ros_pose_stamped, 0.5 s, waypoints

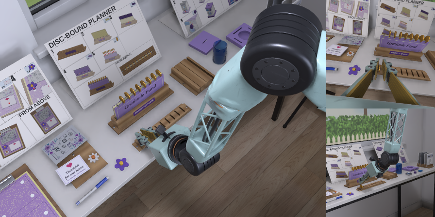R 978 310 74, 81 -2 -59, -3 -100 0, 13. Camera 374 698 1186, 46 -37 -80, -69 -72 -6
pose: {position: {x: 0.9780, y: 0.3105, z: 0.0741}, orientation: {x: 0.891, y: -0.012, z: 0.454, w: 0.005}}
gripper: {position: 0.0130}

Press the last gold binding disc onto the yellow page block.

pose: {position: {x: 0.9859, y: 0.3106, z: 0.0508}, orientation: {x: 0.892, y: -0.012, z: 0.453, w: 0.005}}
